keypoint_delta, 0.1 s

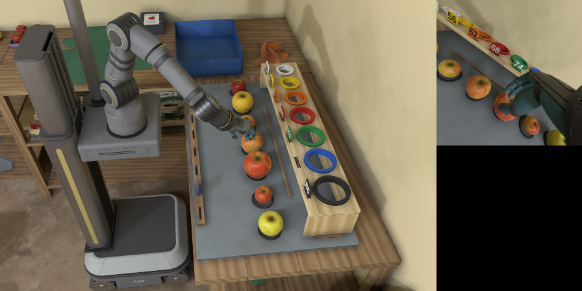R 73 873 927, 1 97 25, 100 -4 9, 22, tips 13 23 104, 18 57 106, 4 56 105. Base. Camera 1028, 0 70 71, 100 0 0

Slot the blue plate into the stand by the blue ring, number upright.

R443520465494505474503506475t500501500i500500500m500500500 B500500500
